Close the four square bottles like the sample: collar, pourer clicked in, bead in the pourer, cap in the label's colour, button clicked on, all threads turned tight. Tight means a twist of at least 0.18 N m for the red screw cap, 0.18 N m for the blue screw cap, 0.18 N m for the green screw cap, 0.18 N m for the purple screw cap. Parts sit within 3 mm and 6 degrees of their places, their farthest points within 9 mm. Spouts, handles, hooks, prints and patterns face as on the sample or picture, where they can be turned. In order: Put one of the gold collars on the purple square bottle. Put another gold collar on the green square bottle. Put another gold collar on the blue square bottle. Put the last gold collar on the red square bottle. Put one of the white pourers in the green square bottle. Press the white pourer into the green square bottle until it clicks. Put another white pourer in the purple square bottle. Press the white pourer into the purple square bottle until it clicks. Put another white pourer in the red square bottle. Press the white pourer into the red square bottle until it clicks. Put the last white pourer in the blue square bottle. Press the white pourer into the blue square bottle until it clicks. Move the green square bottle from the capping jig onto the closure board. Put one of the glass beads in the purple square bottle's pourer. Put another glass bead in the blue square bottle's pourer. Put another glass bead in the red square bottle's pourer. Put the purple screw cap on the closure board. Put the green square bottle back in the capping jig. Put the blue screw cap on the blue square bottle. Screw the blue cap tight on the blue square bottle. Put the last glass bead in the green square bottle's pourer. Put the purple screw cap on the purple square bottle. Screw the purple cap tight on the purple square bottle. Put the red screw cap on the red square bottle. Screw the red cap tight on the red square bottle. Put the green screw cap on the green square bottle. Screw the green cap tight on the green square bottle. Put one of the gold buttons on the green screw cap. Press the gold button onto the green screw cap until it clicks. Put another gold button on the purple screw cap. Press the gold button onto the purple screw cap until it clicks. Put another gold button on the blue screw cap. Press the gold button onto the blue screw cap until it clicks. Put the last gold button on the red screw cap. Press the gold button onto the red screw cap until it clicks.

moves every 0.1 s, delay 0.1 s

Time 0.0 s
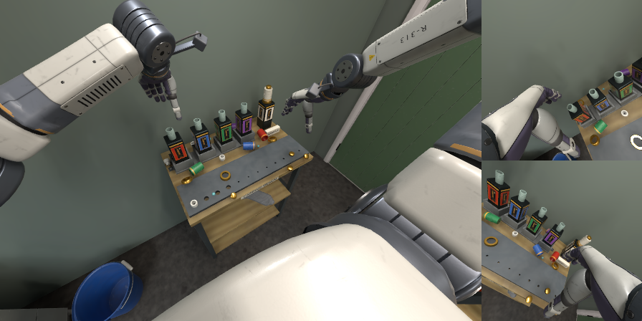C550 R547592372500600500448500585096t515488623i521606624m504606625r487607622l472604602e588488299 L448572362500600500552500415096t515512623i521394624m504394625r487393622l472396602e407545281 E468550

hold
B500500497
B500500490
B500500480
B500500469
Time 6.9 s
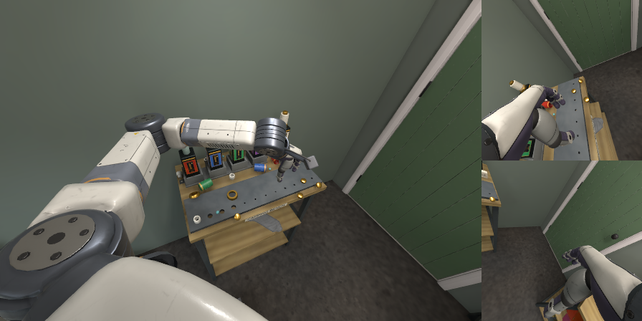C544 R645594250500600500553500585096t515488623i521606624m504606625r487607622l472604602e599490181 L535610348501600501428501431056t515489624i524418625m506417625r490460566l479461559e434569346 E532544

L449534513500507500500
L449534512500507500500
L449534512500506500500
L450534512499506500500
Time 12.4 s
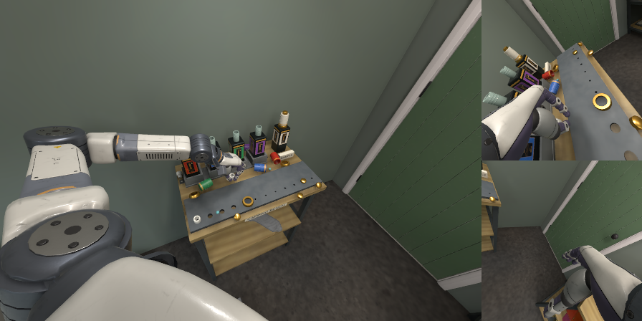C544 R645594250500600500553500585096t515488623i521606624m504606625r487607622l472604602e599490181 L491634368500600500417500444017t515467624i524450625m507419625r490460566l479461559e396565326 E532544

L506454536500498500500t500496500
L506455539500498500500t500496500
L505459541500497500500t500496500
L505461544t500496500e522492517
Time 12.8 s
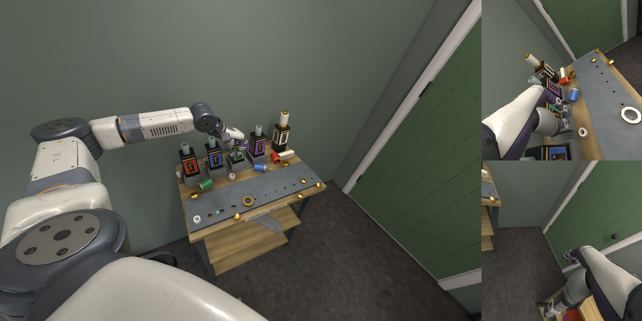C544 R645594250500600500553500585096t515488623i521606624m504606625r487607622l472604602e599490181 L494615383500600500419500442013t515462624i524450625m507419625r490460566l479461559e401562331 E532544

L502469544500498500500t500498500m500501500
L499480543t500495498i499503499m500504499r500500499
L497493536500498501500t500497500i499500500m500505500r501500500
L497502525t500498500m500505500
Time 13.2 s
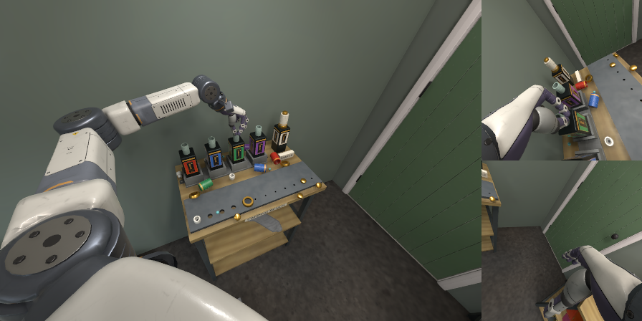C544 R645594250500600500553500585096t515488623i521606624m504606625r487607622l472604602e599490181 L495602401501600500420500440009t515459624i524450625m507420625r490460566l479461559e410560337 E532544

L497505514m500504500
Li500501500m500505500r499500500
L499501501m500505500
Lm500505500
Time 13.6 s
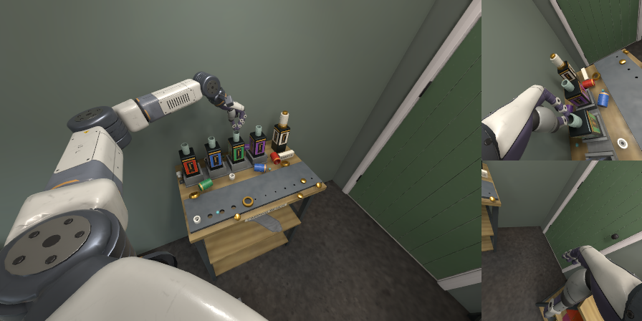C544 R645594250500600500553500585096t515488623i521606624m504606625r487607622l472604602e599490181 L494602408500600499421500439006t515458625i524448626m506426625r490460566l479461559e414561339 E532544

Lm500505500
L502500499t500508500i500493500m500508500
L508499493501501500500t500522499i500478499m500495500
L516499487t500529500i501471500m500484500
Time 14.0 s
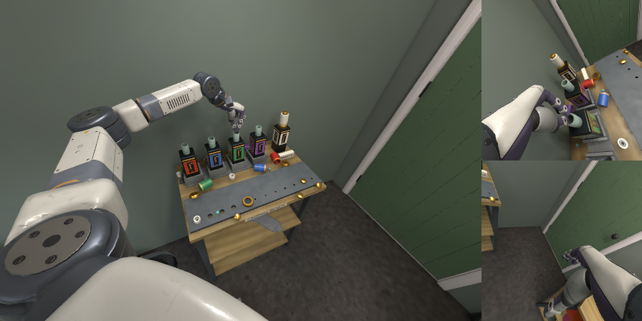C544 R645594250500600500553500585096t515488623i521606624m504606625r487607622l472604602e599490181 L494603408500600500421500439004t515460625i524448626m506434625r490460566l479461559e414561339 E532544

L528505484502502500500i500477499
L539513484502503500500
L545521487502504500500e523506510
L546524491503504500500i500499500
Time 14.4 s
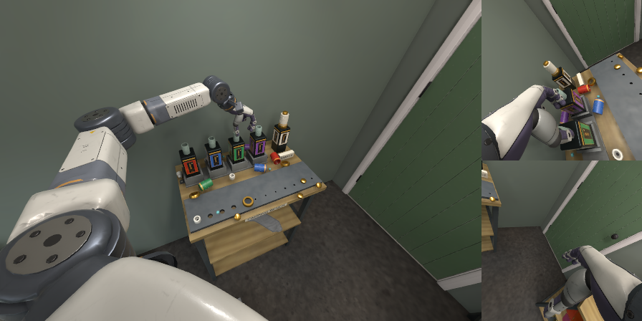C544 R646594250500600500553500585096t515488623i521606624m504606625r487607622l472604602e599490181 L505605402500600502419501441054t515487625i524419625m507418625r490460566l479461559e417563341 E532544

L545526495504505500500
L544528496504505500500
L543529497503505500500
L542530499503505500500
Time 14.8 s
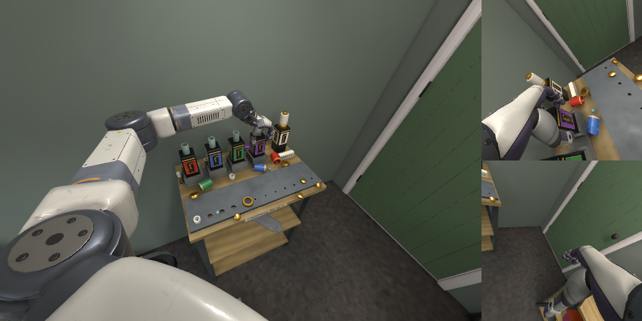C544 R645594250500600500553500585096t515488623i521606624m504606625r487607622l472604602e599490181 L523615400500600507415504447056t515489625i524418625m507418625r490460566l479461559e430567345 E532544

L542531501504505500500
L541531503504504500500
L540533504504504500500e541513501
L537533507504504500500
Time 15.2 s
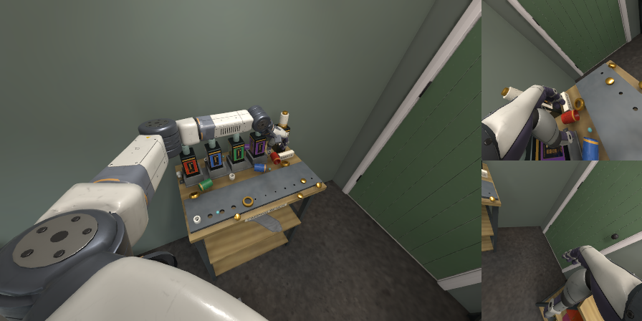C544 R645594250500600500553500585096t515488623i521606624m504606625r487607622l472604602e599490181 L541628400500599511412506453056t515489625i524418625m507418625r490460566l479461559e446574347 E532544

L532531511503504500500
L526529513502503500500
L515523514502502500500
L506516513
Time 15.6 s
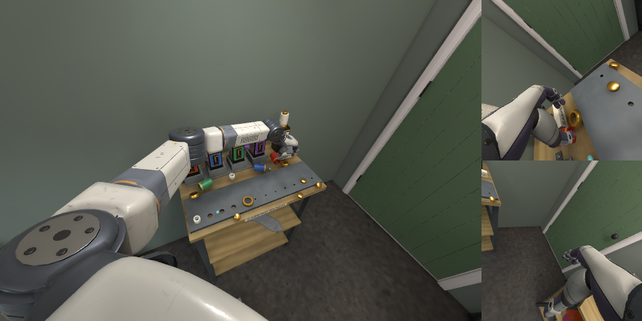C544 R645594250500600500553500585096t515488623i521606624m504606625r487607622l472604602e598490181 L555641404500599515409507458056t515489625i524418625m507418625r490460566l479461559e463579346 E532544

L500508509
hold
hold
hold
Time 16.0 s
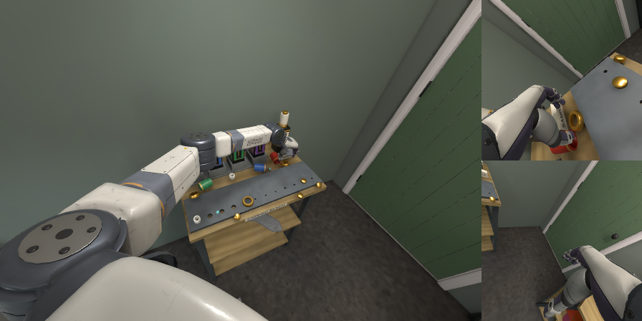C544 R645594250500600500553500585096t515488623i521606624m504606625r487607622l472604602e599490181 L556645408501599516409507459056t515489625i524418625m507418625r490460566l479461559e469581344 E532544

hold
L500509501500500499500
L499519502
L499524502
L500522502
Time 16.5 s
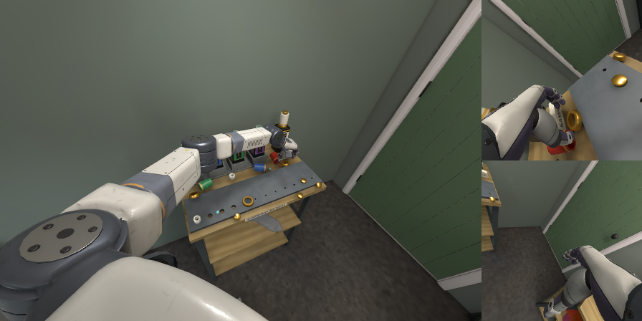C544 R645594250500600500553500585096t515488623i521606624m504606625r487607622l472604602e599490181 L556649408502599516409508459056t515489625i524418625m507418625r490460566l479461559e470584343 E532544

L501516501
L500510501500500500500
L500504501
hold
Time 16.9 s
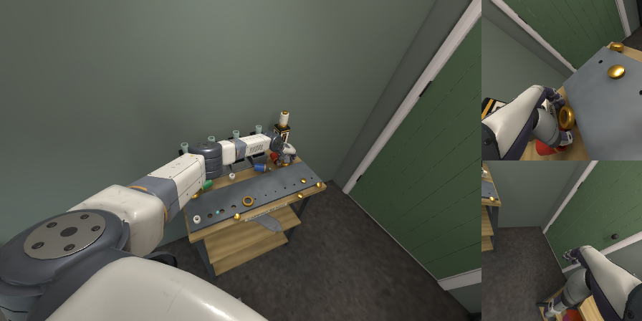C544 R645594250500600500553500585096t515488623i521606624m504606625r487607622l472604602e598490181 L556656408502599516409508459056t515489625i524418625m507418625r490460566l479461559e474587341 E532544

hold
hold
Lt500495500i500505500m500505500
hold
Lt500495500i500505500m500505500
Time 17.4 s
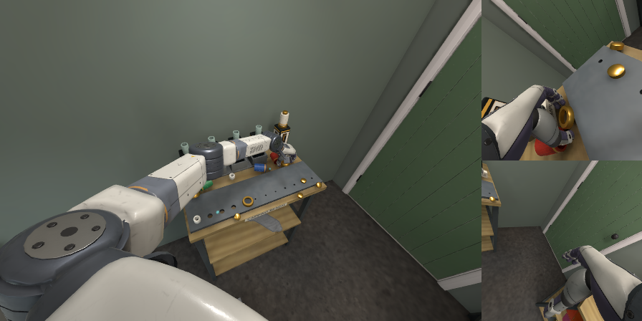C544 R645594250500600500553500585096t515488623i521606624m504606625r487607622l472604602e598490181 L556656409502599516409508459051t515486625i524420625m507420625r490460566l479461559e474587341 E532544

Lt500496500i500505500m500505500
Lt500496500i500505500m500505500
Lt500500499i499500500m500505500
Li500499500m500505500
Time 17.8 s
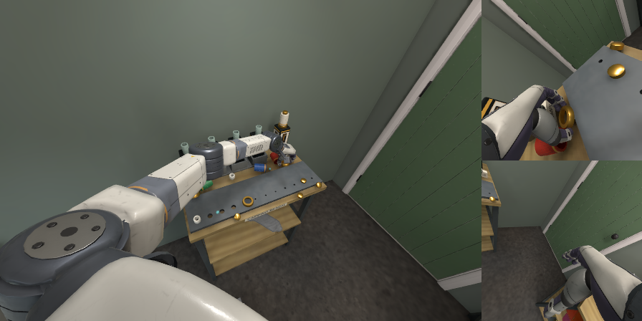C544 R645594250500600500553500585096t515488623i521606624m504606625r487607622l472604602e598490181 L556656409502599516409508459042t515483625i524425625m506427625r490460566l479461559e474587341 E532544

Lt500499500i499500500m499500500
Lt501493500i500503500m500501500r500500499
Lt501488499i500505500m500503499r500500497l500499498
Lt501487498i500506499m500505498l501500497
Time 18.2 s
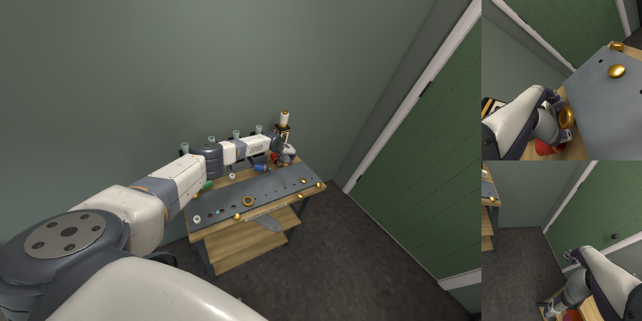C544 R645594250500600500553500585096t515488623i521606624m504606625r487607622l472604602e598490181 L556656409502599516409508459041t515482625i523424625m506427626r490460566l479461559e474587341 E532544

Lr500500497l501500497
Lt501488498i499508499m500507498r500500497l501500498
Lr500500497l500500498
Lm500506499r500500497l500500498
hold
